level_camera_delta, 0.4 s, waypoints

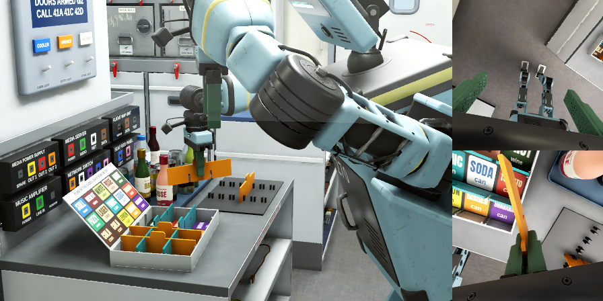R -77 493 1709, 4 100 1, -37 1 93, 3. L -26 204 1058, 0 100 0, -9 0 100, 110. Base. Camera 639, 0 25 97, 100 0 0

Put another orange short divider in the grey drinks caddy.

R441500381501555497497 L500500500 B500500500
